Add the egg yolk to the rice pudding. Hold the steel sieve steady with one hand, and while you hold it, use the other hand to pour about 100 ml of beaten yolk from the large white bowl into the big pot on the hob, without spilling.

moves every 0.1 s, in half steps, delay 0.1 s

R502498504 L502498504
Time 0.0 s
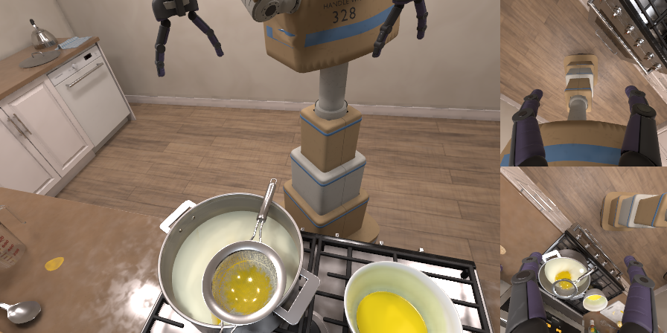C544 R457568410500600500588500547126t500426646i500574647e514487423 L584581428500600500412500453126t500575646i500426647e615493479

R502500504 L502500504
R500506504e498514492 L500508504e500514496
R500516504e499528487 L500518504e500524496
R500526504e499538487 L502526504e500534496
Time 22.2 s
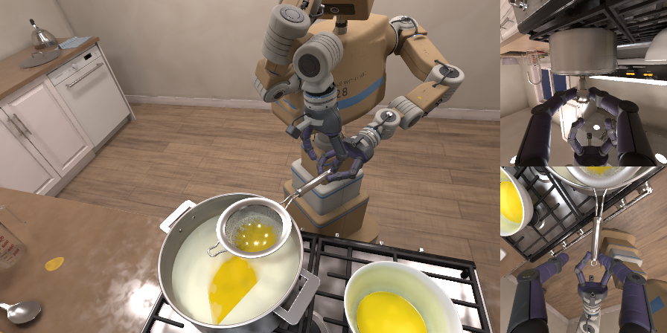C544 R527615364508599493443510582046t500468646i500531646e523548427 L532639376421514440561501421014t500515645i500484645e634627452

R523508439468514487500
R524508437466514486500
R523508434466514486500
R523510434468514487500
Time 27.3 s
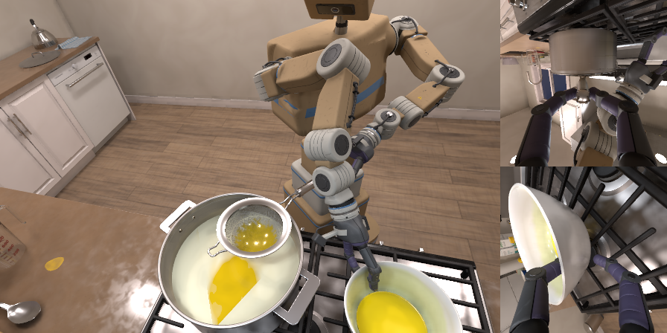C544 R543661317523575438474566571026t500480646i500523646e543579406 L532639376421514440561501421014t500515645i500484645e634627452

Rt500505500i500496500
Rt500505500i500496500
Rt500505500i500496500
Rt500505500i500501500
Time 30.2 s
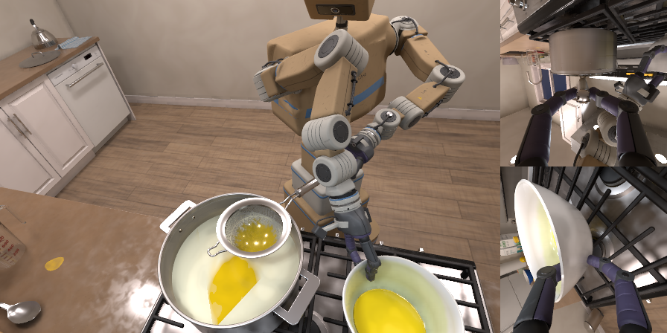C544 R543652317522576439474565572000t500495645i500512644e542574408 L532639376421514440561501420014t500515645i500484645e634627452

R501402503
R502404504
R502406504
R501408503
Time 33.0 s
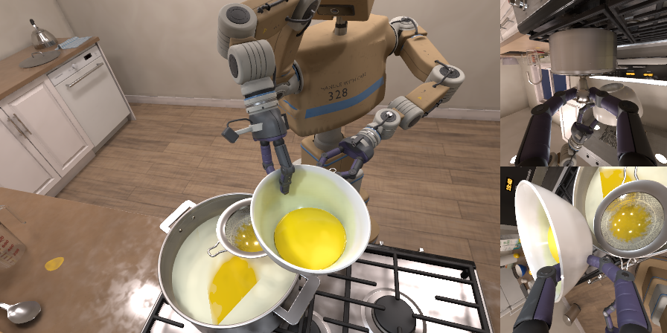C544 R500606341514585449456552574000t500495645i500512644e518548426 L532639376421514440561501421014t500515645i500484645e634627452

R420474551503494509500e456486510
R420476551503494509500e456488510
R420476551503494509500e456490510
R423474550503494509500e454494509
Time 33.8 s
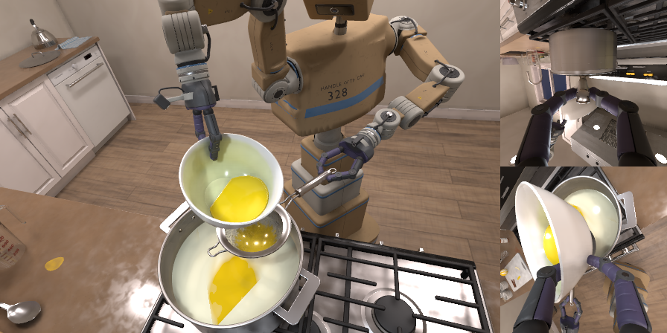C544 R465598362505591458443537573000t500495645i500512644e501543432 L532639376421514440561501421014t500515645i500484645e634627452

R442476539504496512500e461500506
R457478527506496513500e474502500
R472478518508498517500e490502494
R490480508510498518500e509504487
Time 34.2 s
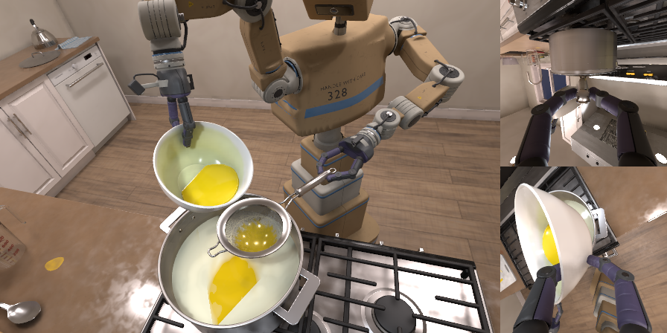C544 R452594370498593464437527573000t500495645i500512644e494543434 L532639376421514440561501421014t500515645i500484645e634627452

R506482499510498518500e522506481
R513484494509500520500e532506476
R517486492509500520500e535508475
R519486493508500517500e528508478
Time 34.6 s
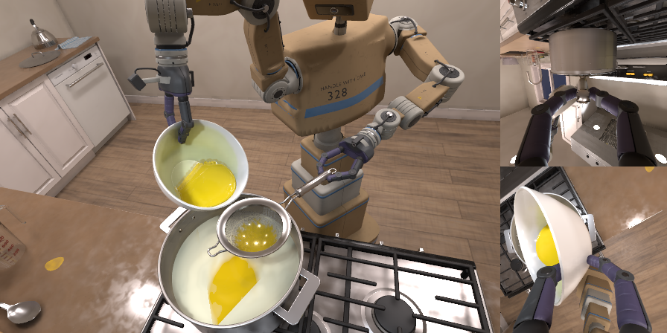C544 R451592370484595473433510574000t500495645i500512644e499544430 L532639376421514440561501421014t500515645i500484645e634627452

R515488495507500514500e522508481
R511490498505502510500e516508486
R509492501501502506500e508506491
R506492502499500502500e503504495
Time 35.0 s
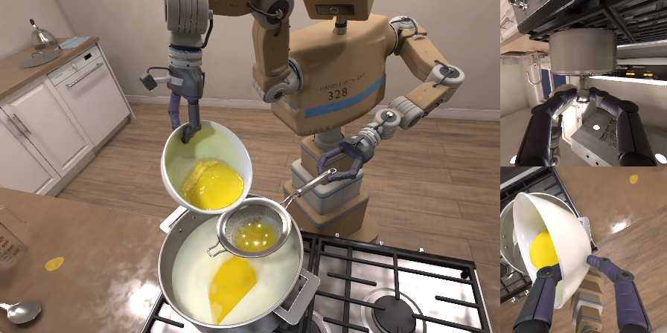C544 R454591368472594480433496575000t500495645i500511644e505546426 L532639376421514440561501421014t500515645i500484645e634627452

Re496502500
hold
R501494506498500499500
hold
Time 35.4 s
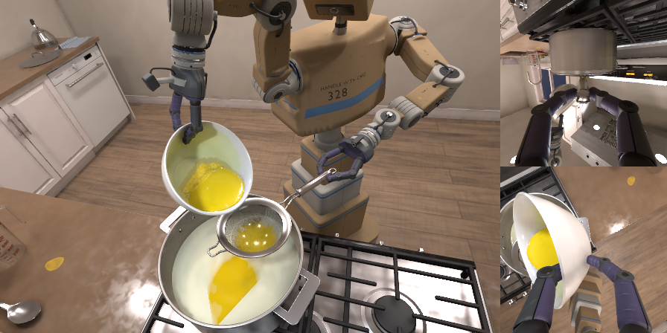C544 R454590367471594481433495574000t500495645i500511644e506546425 L532639376421514440561501421014t500515645i500484645e634627452

hold
hold
hold
R503494507
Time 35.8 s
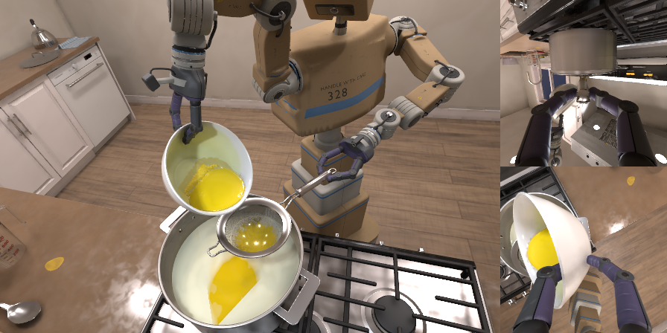C544 R454590367471594481433494574000t500495645i500511644e506546425 L532639376421514440561501421014t500515645i500484645e634627452

hold
R504494505
hold
hold
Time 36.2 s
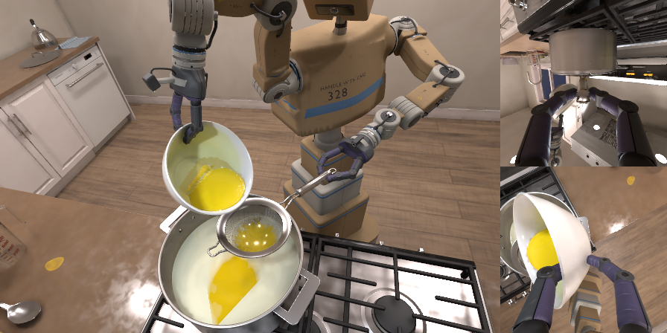C544 R454591368471594481433494574000t500495645i500511644e507546425 L532639376421514440561501421014t500515645i500484645e634627452

hold
hold
hold
hold
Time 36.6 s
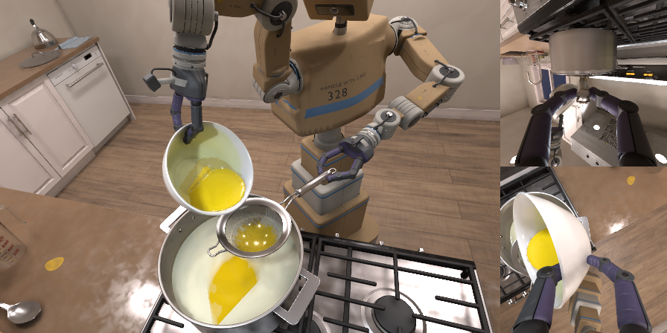C544 R454591368471594481434494574000t500495645i500511644e507546425 L532639376421514440561501421014t500515645i500484645e634627452

hold
hold
hold
hold
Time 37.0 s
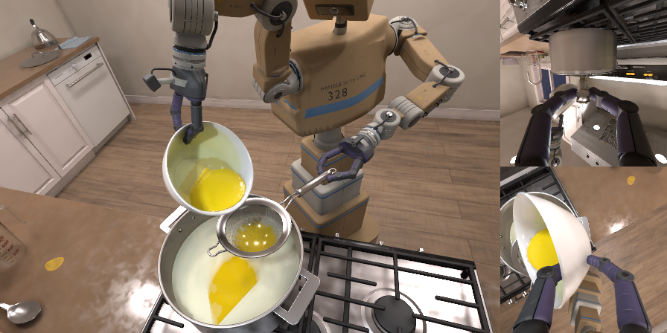C544 R454591368471594481434494574000t500495645i500511644e507546425 L532639376421514440561501421014t500515645i500484645e634627452

hold
R501494506497500501500
R502494504499500502500
R503494502501500503500
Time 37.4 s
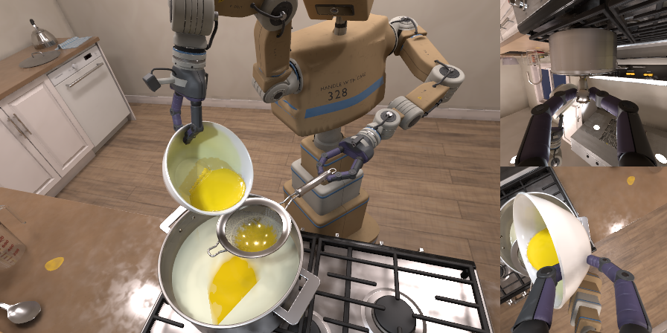C544 R454591368470594481434494574000t500495645i500511644e507546425 L532639376421514440561501421014t500515645i500484645e634627452

R505494503501500506500t500528480
R505494503501500506500
R508492503501500506500
R509490501501500506500
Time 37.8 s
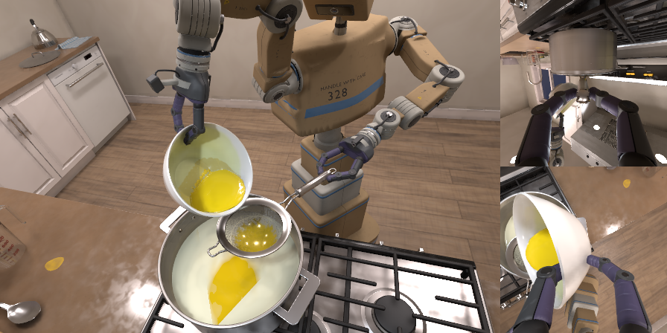C544 R455591367467593483434489574000t500495645i500511644e510547423 L532639376421514440561501421014t500515645i500484645e634627452

R510488499501500506500
R510490499500500504500
R509492501500500504500
R509490501501500506500
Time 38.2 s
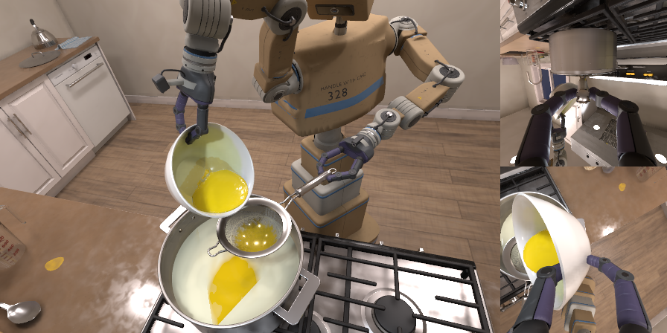C544 R456590366462591486434484574000t500495645i500511644e512548422 L532639376421514440561501421014t500515645i500484645e634627452

R509488501501500506500
R509490501501500506500
R511490502501500506500
R512490500501500506500
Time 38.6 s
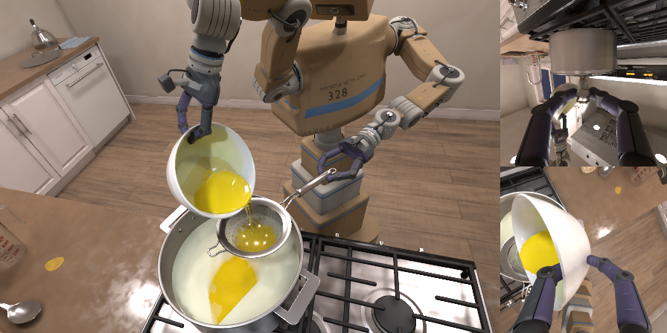C544 R458589366458590488435479573000t500495645i500511644e514549421 L532639376421514440561501421014t500515645i500484645e634627452

R510490499501500506500
R507490500501500506500
R509492501501500506500
R511492502501500506500
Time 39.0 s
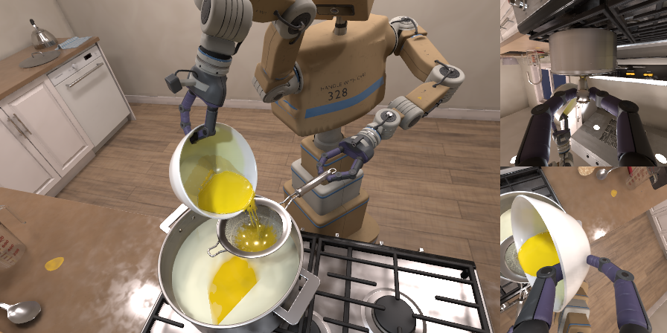C544 R459588365453588490436474573000t500495645i500511644e516550420 L532639376421514440561501421014t500515645i500484645e634627452

R510490499501500506500
R510490499501500506500
R508492503502500504500
R508492503501500503500
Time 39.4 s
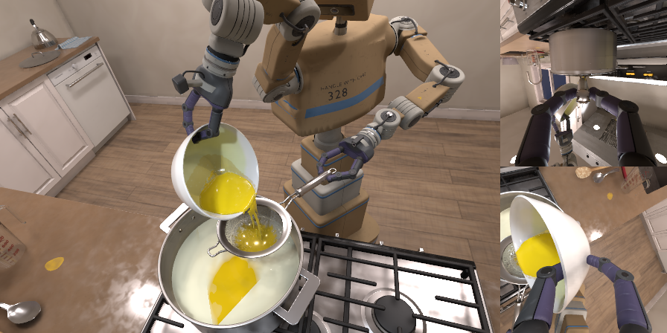C544 R461588364449586493438469572000t500495645i500511644e518551419 L532639376421514440561501421014t500515645i500484645e634627452

R505492503499500502500
R505492503499500502500
R502494504
hold
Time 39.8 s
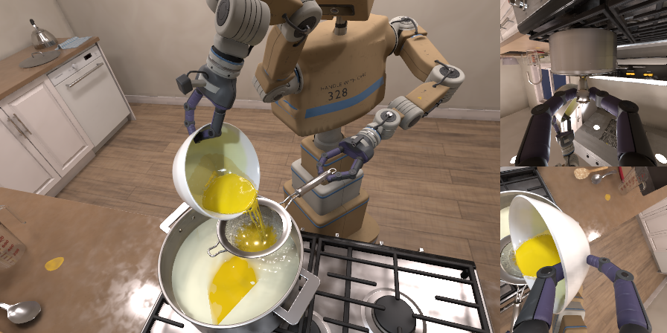C544 R462587363447585494439467571000t500495645i500511644e519552419 L532639376421514440561501421014t500515645i500484645e634627452

hold
hold
hold
hold
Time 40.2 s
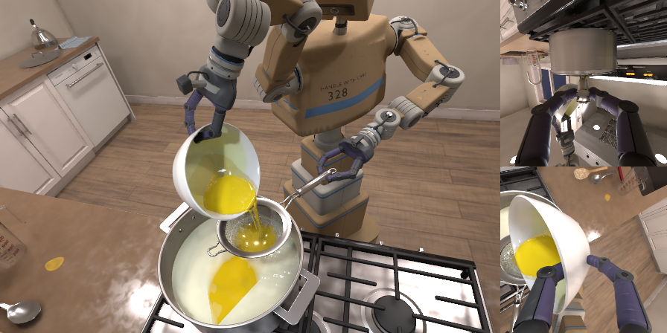C544 R462587363447585494439466571000t500495645i500511644e519552419 L532639376421514440561501421014t500515645i500484645e634627452

hold
hold
hold
hold
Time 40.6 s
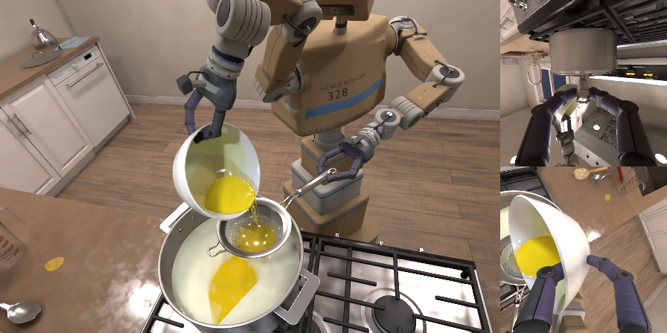C544 R462587363447585494439467571000t500495645i500511644e519552419 L532639376421514440561501421014t500515645i500484645e634627452

hold
hold
hold
hold
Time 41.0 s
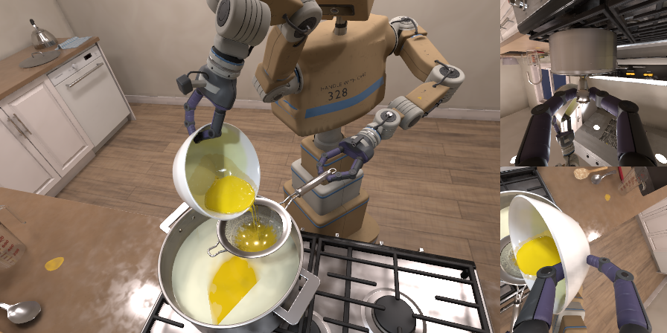C544 R462587363447585494439467571000t500495645i500511644e519552419 L532639376421514440561501421014t500515645i500484645e634627452

hold
hold
hold
hold
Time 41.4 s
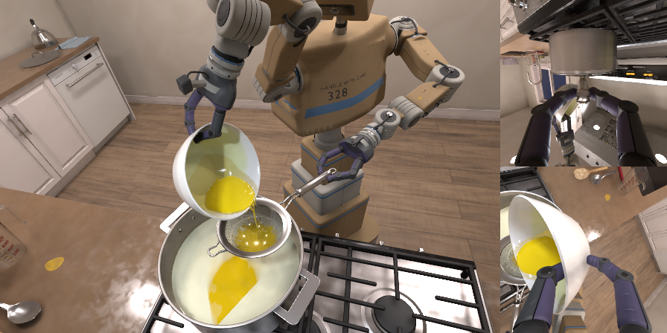C544 R462587363447585494439467571000t500495645i500511644e519552419 L532639376421514440561501421014t500515645i500484645e634627452

hold
hold
hold
hold
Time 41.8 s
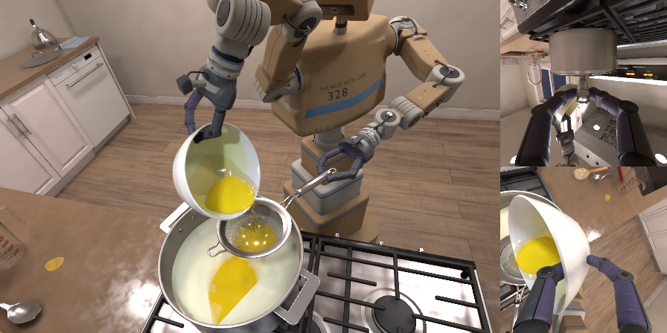C544 R462587363447585494439467571000t500495645i500511644e519552419 L532639376421514440561501421014t500515645i500484645e634627452

hold
hold
hold
hold
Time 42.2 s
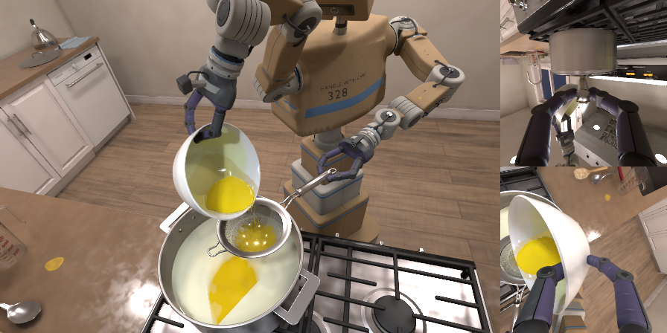C544 R462587363447585494439467571000t500495645i500511644e519552419 L532639376421514440561501421014t500515645i500484645e634627452

hold
hold
hold
hold
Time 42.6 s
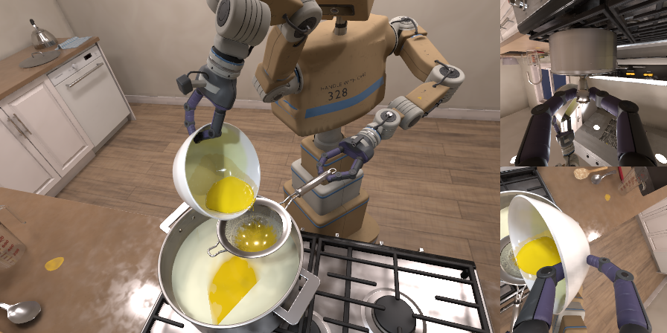C544 R462587363447585494439467571000t500495645i500511644e519552419 L532639376421514440561501421014t500515645i500484645e634627452

hold
R500494504499500502500
R498494503
R496496502501500503500
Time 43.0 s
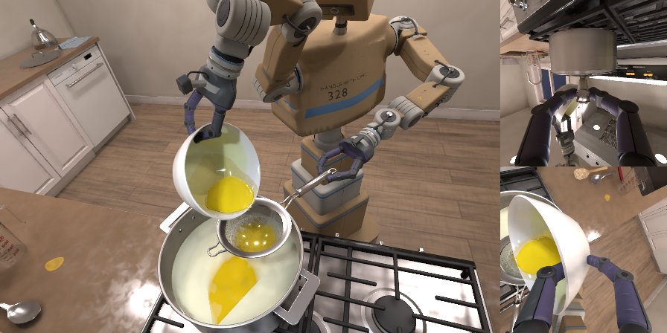C544 R462587363447584494439466571000t500495645i500511644e519552419 L532639376421514440561501421014t500515645i500484645e634627452

R496496502501500503500
R496494502501500503500
R498494503501500503500
R502494504500500504500
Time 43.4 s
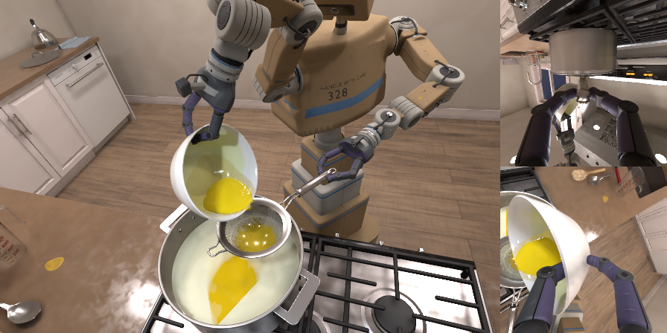C544 R460587363445583496439464571000t500495645i500511644e519553417 L532639376421514440561501421014t500515645i500484645e634627452

R506494502500500504500
R509492501501500503500
R506492502501500503500
R505494503500500504500
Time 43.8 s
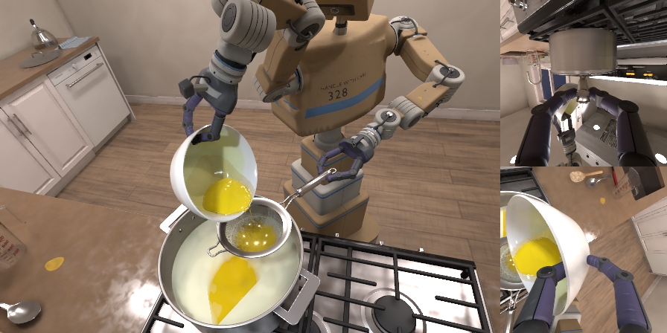C544 R461587362442582497441461570000t500495645i500511644e520554417 L532639376421514440561501421014t500515645i500484645e634627452

R505494503
R506494502499500502500
R505494503499500502500
R504494505
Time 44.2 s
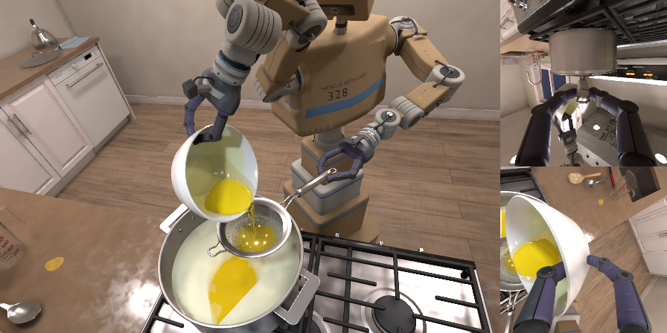C544 R462587361440580498442459570000t500495645i500511644e521554416 L532639376421514440561501421014t500515645i500484645e634627452

R504494505500500500500
R502494504
hold
R501494506
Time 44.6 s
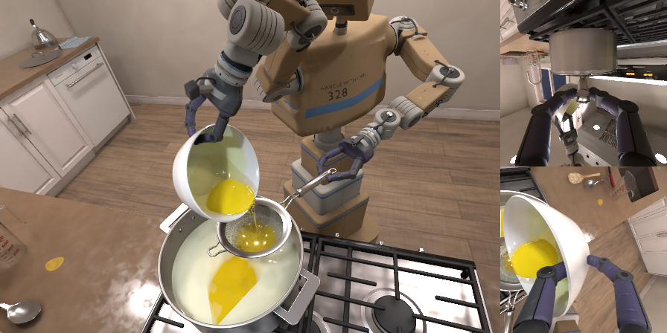C544 R462587361440580498442458569000t500495645i500511644e521554416 L532639376421514440561501421014t500515645i500484645e634627452

hold
hold
hold
hold
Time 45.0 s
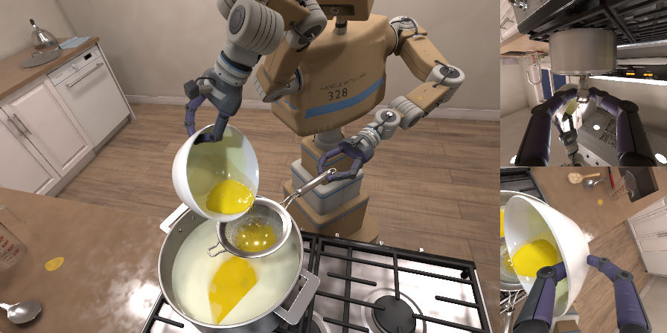C544 R462587361440580498442458570000t500495645i500511644e521554416 L532639376421514440561501421014t500515645i500484645e634627452

hold
hold
hold
hold
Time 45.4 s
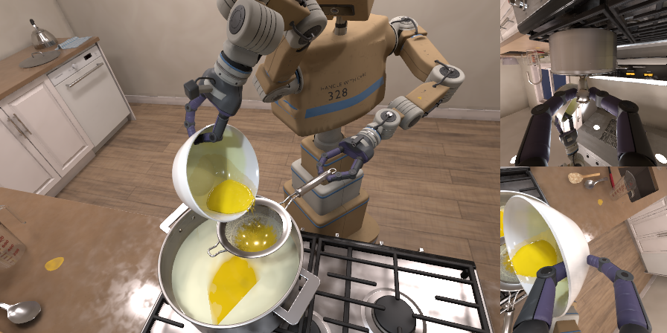C544 R462587361440580498442458569000t500495645i500511644e521554416 L532639376421514440561501421014t500515645i500484645e634627452

hold
hold
hold
hold
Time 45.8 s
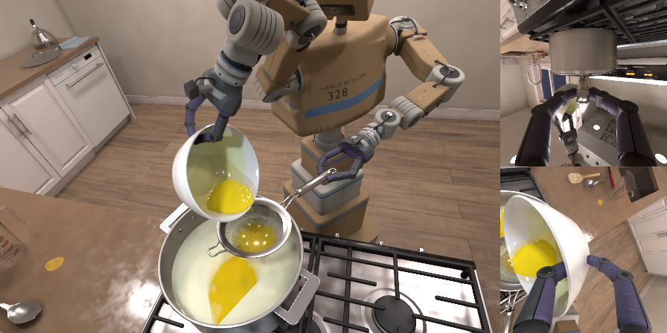C544 R462587361440580498442458569000t500495645i500511644e521554416 L532639376421514440561501421014t500515645i500484645e634627452

hold
hold
hold
hold
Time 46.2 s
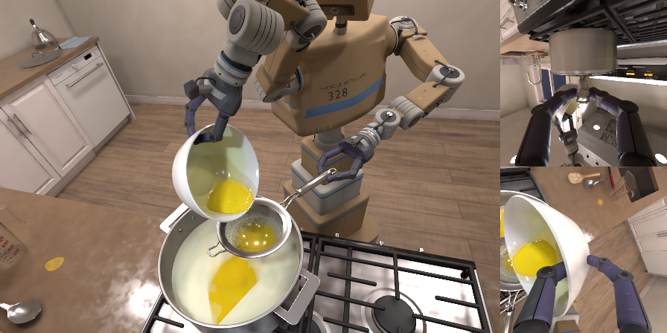C544 R462587361440580498442458569000t500495645i500511644e521554416 L532639376421514440561501421014t500515645i500484645e634627452

hold
hold
hold
hold
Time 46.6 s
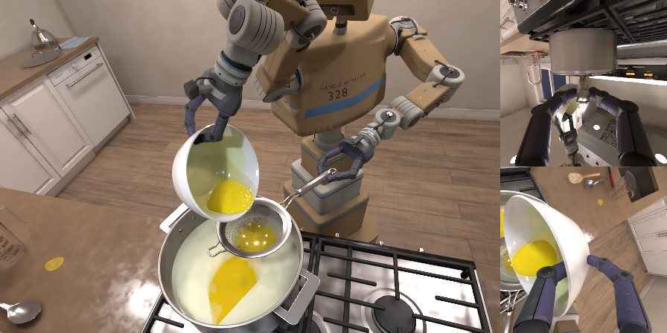C544 R462587361440580498442458569000t500495645i500511644e521554416 L532639376421514440561501421014t500515645i500484645e634627452

hold
hold
R498494506
hold
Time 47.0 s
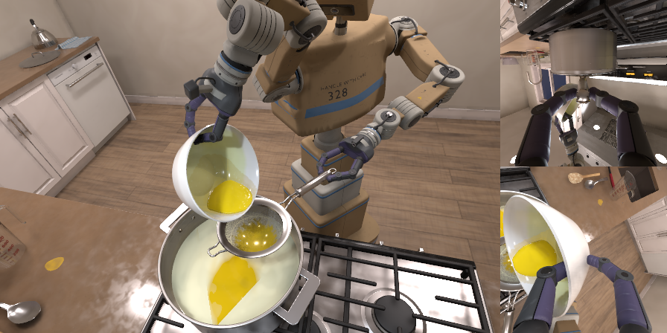C544 R462587361440580498442458569000t500495645i500511644e521554416 L532639376421514440561501421014t500515645i500484645e634627452

R496496507499500502500
R496496507
R497496505501500503500
R498494506501500503500
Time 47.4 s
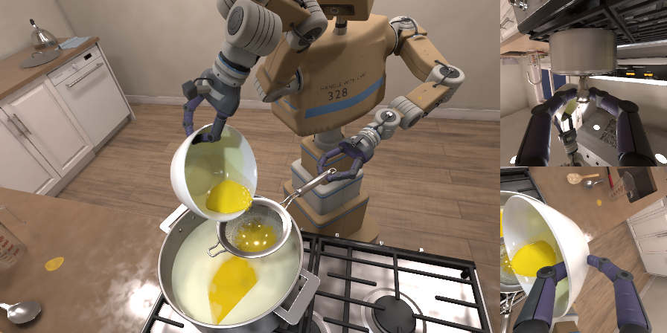C544 R461587362439579498442457569000t500495645i500511644e521555415 L532639376421514440561501421014t500515645i500484645e634627452

R501494506
R502494504499500502500
hold
hold
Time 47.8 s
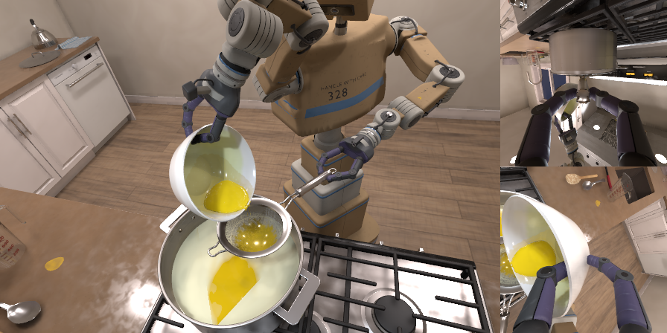C544 R461587362438578499443455569000t500495645i500511644e522556415 L532639376421514440561501421014t500515645i500484645e634627452

hold
hold
hold
hold
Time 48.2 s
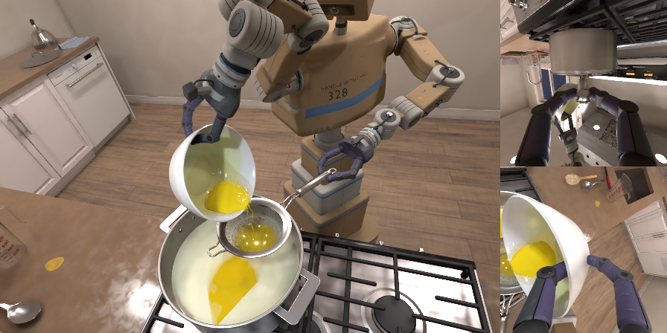C544 R460587362437578499443455569000t500495645i500511644e522556415 L532639376421514440561501421014t500515645i500484645e634627452

hold
hold
hold
hold
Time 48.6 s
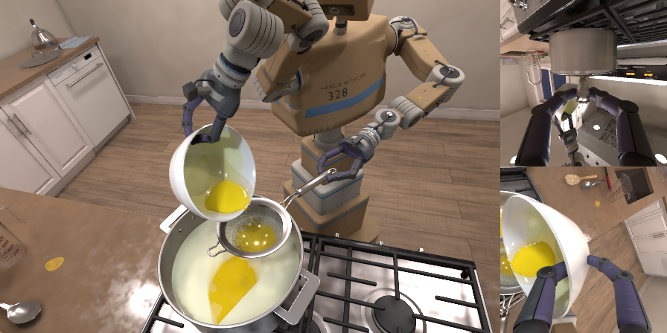C544 R460587362437578499443455569000t500495645i500511644e522556415 L532639376421514440561501421014t500515645i500484645e634627452

hold
hold
hold
hold
